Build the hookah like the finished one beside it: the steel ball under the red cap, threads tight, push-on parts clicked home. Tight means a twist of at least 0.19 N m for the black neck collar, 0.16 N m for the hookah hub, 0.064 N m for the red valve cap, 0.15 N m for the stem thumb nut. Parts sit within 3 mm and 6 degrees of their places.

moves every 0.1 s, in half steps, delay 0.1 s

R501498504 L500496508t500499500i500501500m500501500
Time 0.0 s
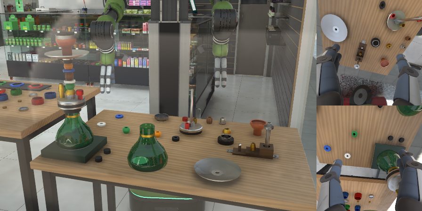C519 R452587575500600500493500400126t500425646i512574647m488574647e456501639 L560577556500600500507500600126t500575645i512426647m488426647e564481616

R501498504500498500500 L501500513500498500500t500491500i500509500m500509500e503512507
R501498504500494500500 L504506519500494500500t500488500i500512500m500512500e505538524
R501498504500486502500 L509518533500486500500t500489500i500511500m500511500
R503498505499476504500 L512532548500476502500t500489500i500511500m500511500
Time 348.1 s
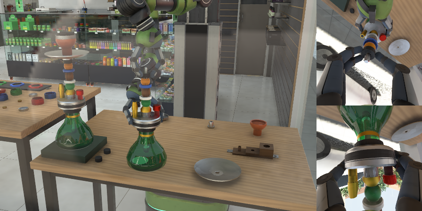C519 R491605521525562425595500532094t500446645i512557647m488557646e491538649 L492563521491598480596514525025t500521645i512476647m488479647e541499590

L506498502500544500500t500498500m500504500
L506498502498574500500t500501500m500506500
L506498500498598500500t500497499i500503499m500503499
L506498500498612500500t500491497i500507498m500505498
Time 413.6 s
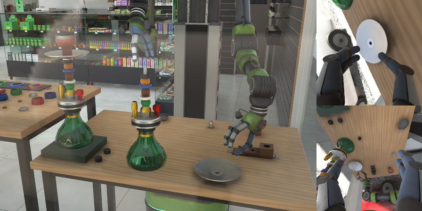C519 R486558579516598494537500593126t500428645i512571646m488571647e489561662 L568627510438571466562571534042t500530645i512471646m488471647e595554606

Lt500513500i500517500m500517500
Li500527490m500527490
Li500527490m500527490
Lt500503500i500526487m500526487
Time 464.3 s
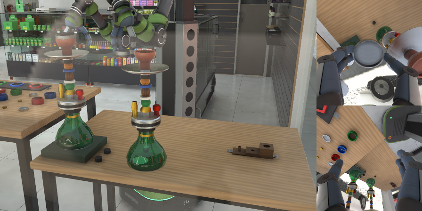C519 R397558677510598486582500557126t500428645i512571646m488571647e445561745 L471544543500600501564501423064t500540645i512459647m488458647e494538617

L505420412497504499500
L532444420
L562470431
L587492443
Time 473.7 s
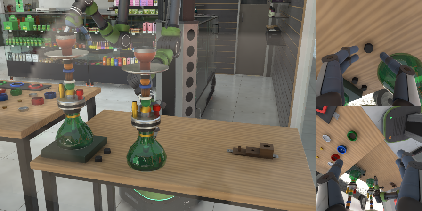C519 R397558677510598486582500557126t500428645i512571646m488571647e445561745 L492637555499600500555500416045t500532646i512469647m488469647e515559647

L499540503501500497500t500494500i500505500m500505500
L499534503t500494500i500505500m500506500
L500522500t500494500i500505500m500506500
L501514502t500494500i500505500m500506500
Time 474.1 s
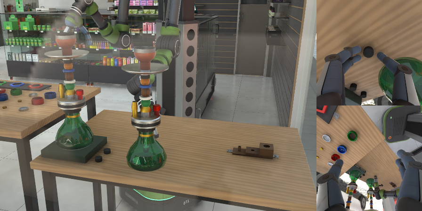C519 R397558677510598486582500557126t500428645i512571646m488571647e445561745 L492642555501600500555500416034t500526646i512474647m488475647e514558645

Lt500494500i500505500m500506500
Lt500494500i500505500m500506500
Lt500494500i500505500m500506500
Lt500494500i500505500m500506500
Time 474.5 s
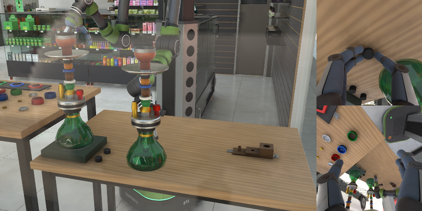C519 R397558677510598486582500557126t500428645i512571646m488571647e445561745 L492643555501600500555500416021t500519646i512480647m488481647e514558644

Lt500500499i500505500m500501500
Lt500497499i500501500m500503499
Lt500493498i500503499m500505498
Lt500489497i500505498m500507498
L500496500t500492497i500505498m500506498
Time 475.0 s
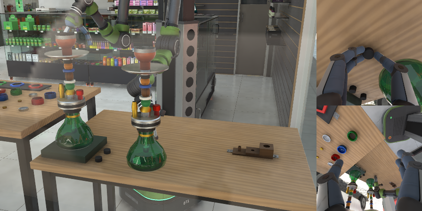C519 R397558677510598486582500557126t500428645i512571646m488571647e445561745 L492643555501600500555500416019t500518646i512481647m488482647e514558644

L500490500
L503476501m500507498
L508458502
L517434500
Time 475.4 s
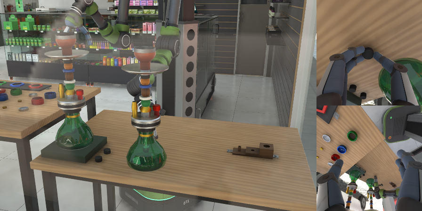C519 R397558677510598486582500557126t500428645i512571646m488571647e445561745 L492641555501600500555500416018t500517645i512481647m488482647e514558646

L527408496
L537386494
L548374492
L552368491t500492498i500506498m500508497
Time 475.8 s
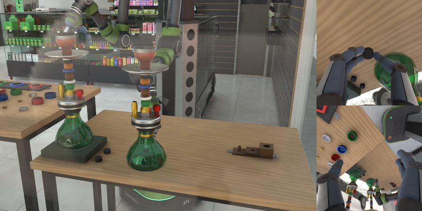C519 R397558677510598486582500557126t500428645i512571646m488571647e445561745 L497626554500600500555500416018t500517645i512481647m488482647e517560649

L555368491t500492497i500507497
L555368491500500500500t500491497m500509497
L556368490
L556366490
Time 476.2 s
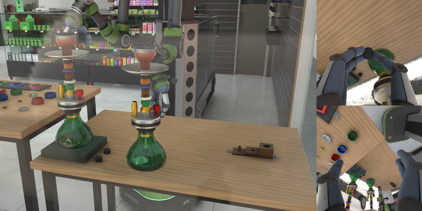C519 R397558677510598486582500557126t500428645i512571646m488571647e445561745 L506603552500600500555500416018t500517645i512482646m488482647e519560649

L556366490i500507498
L555366491
L555366491
L555366491500500500500
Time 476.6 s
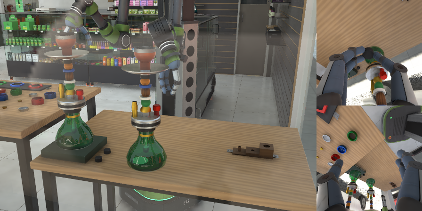C519 R397558677510598486582500557126t500428645i512571646m488571647e445561745 L517578549500600500555500416018t500517645i512482646m488482647e520558642

L555366491
L547370487t500492498i500506499m500507498
L532374480t500493498i500505499
L506384467t500494498m500506498
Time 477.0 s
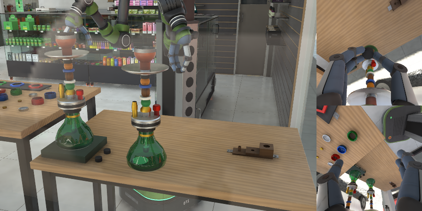C519 R397558677510598486582500557126t500428645i512571646m488571647e445561745 L524558547500600499555500416018t500517646i512481647m488482647e522553630

L478394454
L449406440
L428416431
L412432422
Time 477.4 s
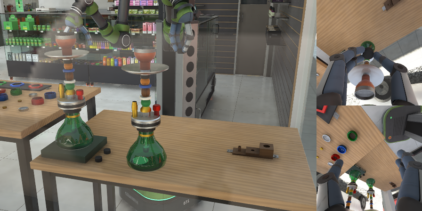C519 R397558677510598486582500557126t500428645i512571646m488571647e445561745 L520541539500600500555500416018t500517646i512481647m488482647e518542615

L406448419
L403464419
L406480426
L419490439t500492497i500506498m500507497
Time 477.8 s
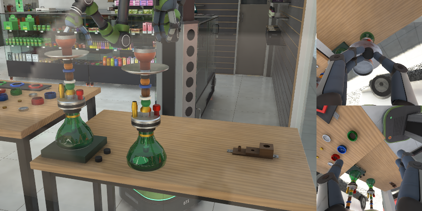C519 R397558677510598486582500557126t500428645i512571646m488571647e445561745 L504533525500600500555500416018t500517646i512481647m488482647e509530603

L440496459t500491497i500507498m500508497
L463496474
L480498489t500493498i500506498m500507498
L491498497t500494498i500505498m500506498
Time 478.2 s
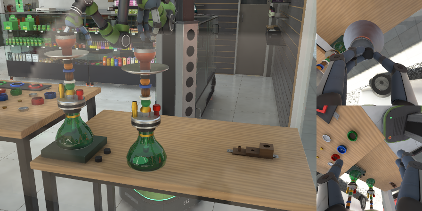C519 R397558677510598486582500557126t500428645i512571646m488571647e445561745 L494532517500600500555500416018t500517645i512481647m488482647e504525600

hold
hold
L499498503500500500500
hold
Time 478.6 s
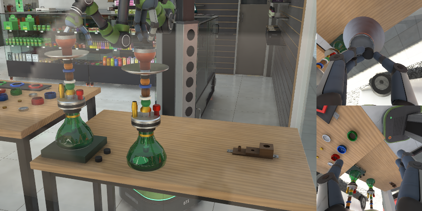C519 R397558677510598486582500557126t500428645i512571646m488571647e445561745 L493533516500600500555500416018t500517646i512481646m488482647e504525600

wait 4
L501496504
hold
hold
L501502504
L501510504
L502518506
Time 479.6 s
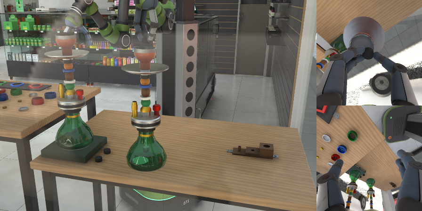C519 R397558677510598486582500557126t500428645i512571646m488571647e445561745 L493533517500600500555500416018t500517646i512481646m488482647e504525600

L503524505
L503522505
L502516503
hold
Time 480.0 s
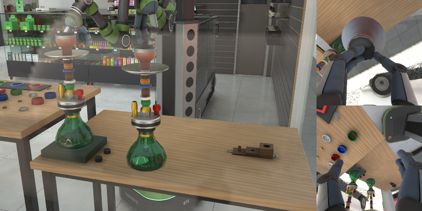C519 R397558677510598486582500557126t500428645i512571646m488571647e445561745 L494537517500600500555500416018t500517646i512481646m488482647e505527602

hold
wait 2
Lt500497499i500503499m500503499
L499496503t500501500i500501500m500501500
L499490503t500502500i500498500m500498500
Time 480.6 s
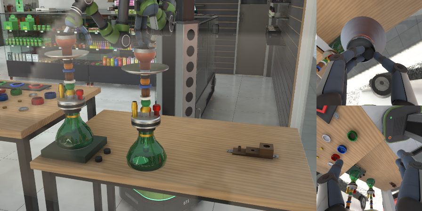C519 R397558677510598486582500557126t500428645i512571646m488571647e445561745 L494538517500600500555500416019t500518646i512481646m488482647e505527602

L498480504t500502500i500497500m500497500
L489470505500506500500t500502500i500496500m500496500
L477464506499512498500t500502500
L458468507497522499500t500503500i500499500m500499500
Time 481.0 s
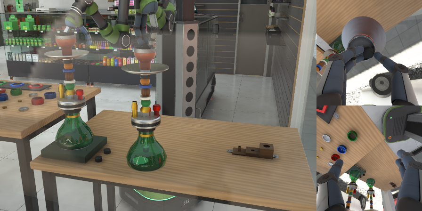C519 R397558677510598486582500557126t500428645i512571646m488571647e445561745 L493535517500600500554500416025t500521646i512478646m488479647e504526601

L442476508497532499500i500501500
L429492510498540501500i500501500
L421506513498544501500
L415522517500546500500
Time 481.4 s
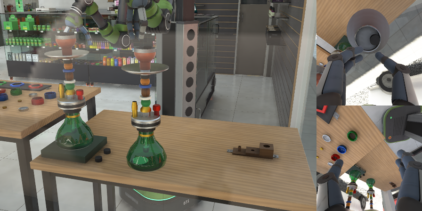C519 R397558677510598486582500557126t500428645i512571646m488571647e445561745 L483532518500600499537499407028t500523646i512478646m488478647e500525602

L411532522500548500500
L408540525500548500500
L408544525501548502500
L408544525501546502500
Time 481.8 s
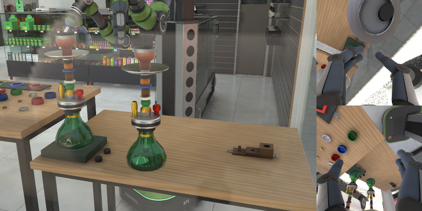C519 R397558677510598486582500557126t500428645i512571646m488571647e445561745 L468537521501600499510499400028t500523646i512478646m488478647e495528606

L410544525501546502500
L417540523500544500500
L425536522500538500500
L444526517500528500500
